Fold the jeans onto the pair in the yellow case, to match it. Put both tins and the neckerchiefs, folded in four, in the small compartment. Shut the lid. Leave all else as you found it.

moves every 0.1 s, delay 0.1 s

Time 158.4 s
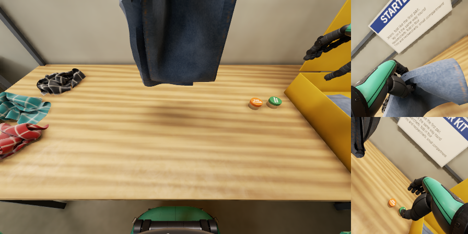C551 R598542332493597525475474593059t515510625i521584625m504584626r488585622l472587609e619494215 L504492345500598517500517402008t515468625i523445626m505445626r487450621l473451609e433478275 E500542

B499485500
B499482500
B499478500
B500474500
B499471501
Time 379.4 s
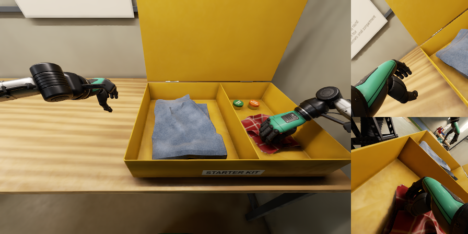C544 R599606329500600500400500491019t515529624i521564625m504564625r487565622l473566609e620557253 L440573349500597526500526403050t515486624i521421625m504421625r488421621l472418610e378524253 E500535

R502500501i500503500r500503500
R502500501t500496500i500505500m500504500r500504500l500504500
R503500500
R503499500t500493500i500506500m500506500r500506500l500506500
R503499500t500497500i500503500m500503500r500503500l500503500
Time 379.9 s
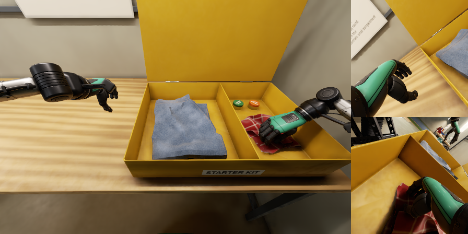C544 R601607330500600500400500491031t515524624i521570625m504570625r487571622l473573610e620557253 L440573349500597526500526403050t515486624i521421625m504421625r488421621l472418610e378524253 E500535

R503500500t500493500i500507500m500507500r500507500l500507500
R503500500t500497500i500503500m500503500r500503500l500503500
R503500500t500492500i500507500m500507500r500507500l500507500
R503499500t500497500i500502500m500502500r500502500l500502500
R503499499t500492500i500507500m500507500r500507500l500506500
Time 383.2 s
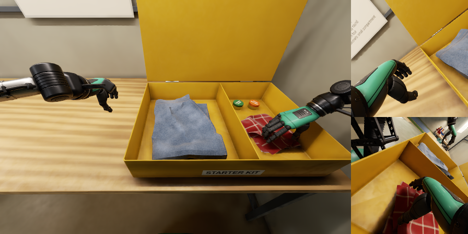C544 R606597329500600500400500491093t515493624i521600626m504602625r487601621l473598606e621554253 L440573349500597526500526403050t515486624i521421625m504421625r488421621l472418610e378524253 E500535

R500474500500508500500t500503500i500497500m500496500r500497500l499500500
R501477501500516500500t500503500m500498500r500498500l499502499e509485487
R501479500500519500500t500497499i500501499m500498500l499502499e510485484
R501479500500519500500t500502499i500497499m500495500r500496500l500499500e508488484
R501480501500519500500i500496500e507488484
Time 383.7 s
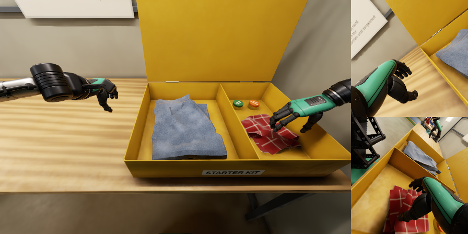C543 R606585329500600500401500517085t515498625i521597625m504598625r487596621l473593608e625548247 L440573349500597526500526403050t515486624i521421625m504421625r488421621l472418610e378524253 E500535

R502480502500520500500t500503500i500495500m500495500r500495500l500499500e507485484
R502483502500520500500t500504500i500495500m500495500l499501500e507484484
R502484502500519500500t500504500i500498500m500499500r500496501l499500500
R502486502500519500500t500511500i500495500m500498500r500496501
R502488502501519500500t500503500i500495500m500495500r500495500l500496500
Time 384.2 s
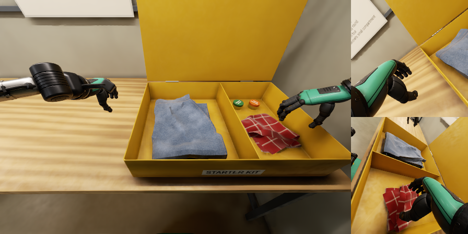C544 R607576330500600499414501551071t515505624i521590625m504592625r487589622l473590609e628540239 L440573349500597526500526403050t515486624i521421625m504421625r488421621l472418610e378524253 E500535

R502491502501519500500t500504500i500495500r500496500
R501493502500519500500t500502500i500495500m500495500r500496500l500497500
R501496503500518500500m500495500l500499500
R501497504500517500500t500504500m500499500r500497500l500498500
R500498505500516500500t500511499i500494500m500497500
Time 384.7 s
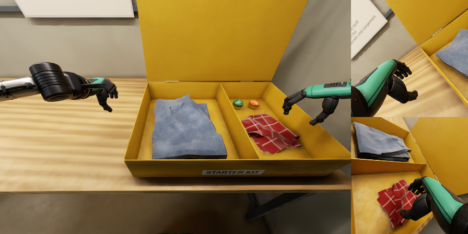C544 R608573331500600500436500577058t515510625i521583625m504585625r487584622l473585609e629533232 L440573349500597526500526403050t515486624i521421625m504421625r488421621l472418610e378524253 E500535

R498498505501516500500t500503500i500497500m500496500r500497500l500497500
R498498506501516500500t500503500i500497500m500497500
R497498507500516499500t500507500i500494500m500495500r500497500l500497500
R497499508500516499500t499500500i500499500
R496499508500516500500t500504500i500497500m500498500r500497500l500497500
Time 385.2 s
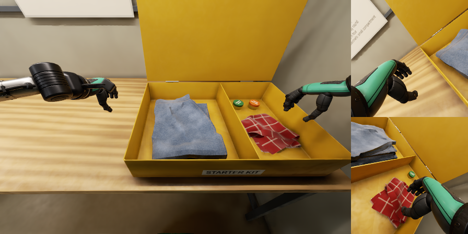C544 R607572335500600500462500593043t515520624i521576625m504579625r487580622l473581609e629532231 L440573349500597526500526403050t515486624i521421625m504421625r488421621l472418610e378524253 E500535

R496499509500516500500t500497500i500501500m500498500
R496499508501515500500
R498499505501510500500
hold
hold
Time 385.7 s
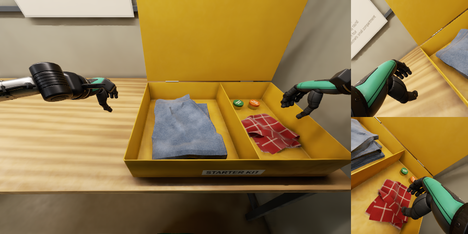C544 R606572338500600500482500598045t515517624i521577625m504577625r487578622l473579609e629534233 L440573349500597526500526403050t515486624i521421625m504421625r488421621l472418610e378524253 E500535

hold
R487510501500501500500t500499500i500501500m500501500r500501500l500501500
R475520502501502500500t500498500i500502500m500502500r500502500l500502500
R471524503502503500500
R473522502502503500500t500497500i500502500m500502500r500502500l500503500
R476522501502503500500t500498500l500502500
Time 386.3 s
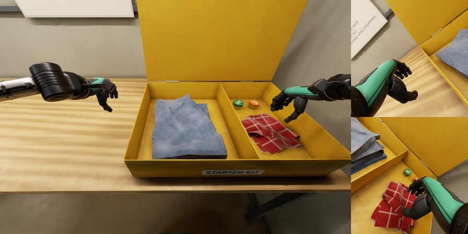C544 R596580339500600502486498599049t515515624i521579625m504579625r487579622l473581609e629537235 L440573349500597526500526403050t515486624i521421625m504421625r488421621l472418610e378524253 E500535

R480521501502503500500t500497500i500502500m500502500r500502500l500502500
R485520501502503500500i500502500
R490519500t500499500
R495519500501501500500
R498518500
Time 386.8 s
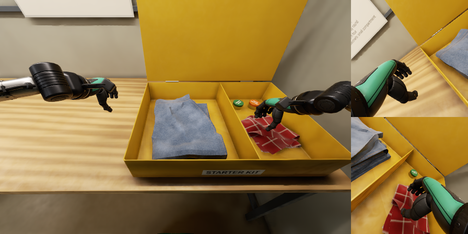C544 R588591340500600505490495599054t515512624i521581625m504581625r487581622l473583609e628542237 L440573349500597526500526403050t515486624i521421625m504421625r488421621l472418610e378524253 E500535

R499517500
R498516499
R499515499
R499515500
R500515500
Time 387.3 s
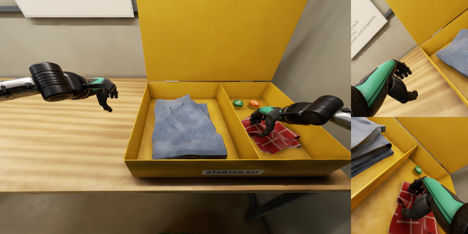C544 R587600340500600505490495599054t515512624i521581625m504581625r487581622l473583609e628545238 L440573349500597526500526403050t515486624i521421625m504421625r488421621l472418610e378524253 E500535

R500513500
R500508499
hold
hold
hold
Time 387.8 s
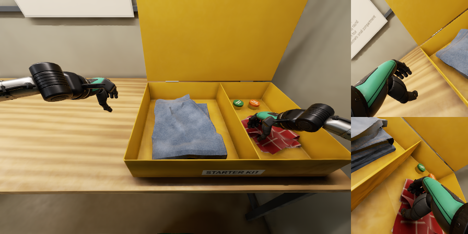C544 R587604340500600505491495599054t515512624i521581625m504581625r487582622l473583609e627546238 L440573349500597526500526403050t515486624i521421625m504421625r488421621l472418610e378524253 E500535

hold
Rt500502500i500499500r500495500l500495500
R500499500t501508500i500496500m500498500r500494500l500494500
Rt500502500i500499500m500499500r500496500l500497500
Rt500508500i500496500m500497500r500497500l500498500
Rt500501500i500498500r500499500
Ri500499500m500499500r500497500l500497500
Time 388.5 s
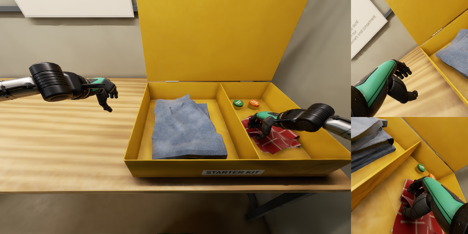C544 R587604340500600505491495599045t515519624i521578625m504579625r487576622l472578609e627546238 L440573349500597526500526403050t515486624i521421625m504421625r488421621l472418610e378524253 E500535

Rt500507499i500495500m500497500r500496500l500496500
Rt500501500i500499500m501500500r500499500l500499500
Rt500505500i500497500m500498500r500498500l500498500
Rt500499500i500498500m500498500r500500499l500500501
Rt500501500i500498500m500499500r500497500l500497500
Rt500507498i500495499m500498499r500497500l500497500
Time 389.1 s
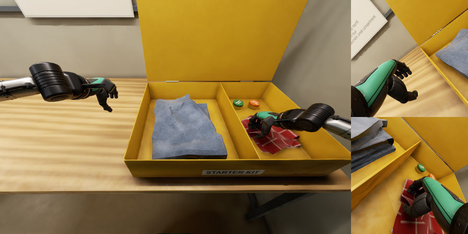C544 R587604340500600505491495599037t515523624i521573625m504576625r487572621l472574610e627546238 L440573349500597526500526403050t515486624i521421625m504421625r488421621l472418610e378524253 E500535

Rt500502500i500496500m500496500
Rm500496500
Rm500496500
Rt500501500i500499500m500501500r500497500l500497500
Rt500507499i500496499m500499500r500496500l500496500
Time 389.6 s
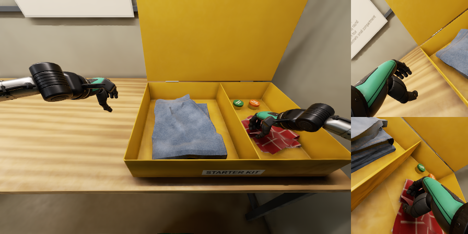C544 R587604340500600505491495599030t515525624i521569625m504571625r487569622l472571609e627546238 L440573349500597526500526403050t515486624i521421625m504421625r488421621l472418610e378524253 E500535

R500499500t500502500i500497500m500496500r500498500l500498500
hold
Rm500496501
Rt500504499i500498499m500501500r500496500l500496500
Rt501511497i500494498m500499499
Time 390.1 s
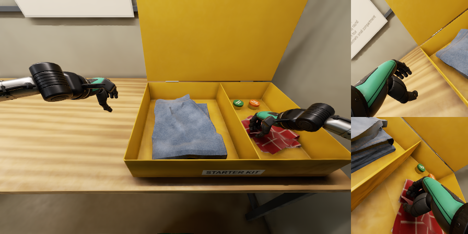C544 R587604340500600505491495599024t515528624i521566625m504568625r487566622l472568609e627546238 L440573349500597526500526403050t515486624i521421625m504421625r488421621l472418610e378524253 E500535

Rt501517496i500492498m500497499r500496500
Rm500497499
Ri500496499m500497499r500499500l500499500
R500500499t500504499i500497499m500497499r500498500l500497500
Ri500497500m500497500r500497500
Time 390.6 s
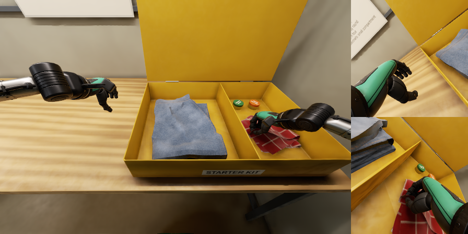C544 R587604340500600505491495599002t516544620i521558623m504564624r487562622l472564609e627546238 L440573349500597526500526403050t515486624i521421625m504421625r488421621l472418610e378524253 E500535

Rt500503499i500496500l500497500
R500499500t501504499m500498500r500498500
Rt501505499i499495499m500498500r500498500l500498500
Rm500498500r500498500l500498500
Rt501506498i499494498m500498500r500498500l500498500
Rt501507498m500498500r500498500l501498500
Ri500493498m500498500r500498500
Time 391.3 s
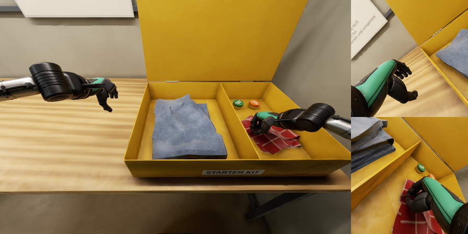C544 R587604340500600505491495599000t515544621i521558625m504560624r487556622l473559609e627545238 L440573349500597526500526403050t515486624i521421625m504421625r488421621l472418610e378524253 E500535

Rl500498500
Rt501507497m500497499r500498500
Rt501508497i500492497l500498500
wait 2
R501497494
R501495489i499491497
R502493487
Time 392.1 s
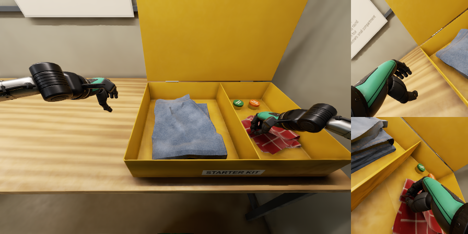C544 R587603338500600505491495599000t516544622i521557625m504559624r487555622l473556609e628543236 L440573349500597526500526403050t515486624i521421625m504421625r488421621l472418610e378524253 E500535

R502494487
R502496488m500497499r500499500
R502498488
R502499488
R502499489
